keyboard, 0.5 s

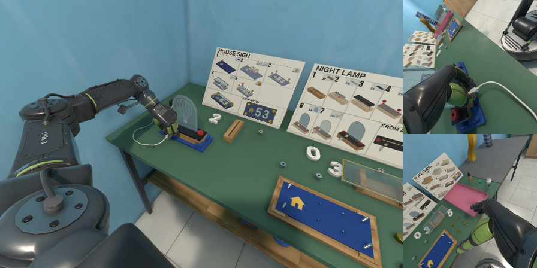R 473 198 -76, -6 65 76, 95 27 -17, 96, tips 15 -12 123, 21 106 124, 4 106 125, -13 107 122, -28 104 102. L -137 485 552, 9 99 14, -84 0 54, 8, tips 15 -33 124, 25 -56 125, 6 -56 125, -10 -43 56, -22 -42 51. Base. Head 39 41. Camera 1305, 0 66 75, 100 0 0

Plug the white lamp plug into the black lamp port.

L> d2 w5 x8
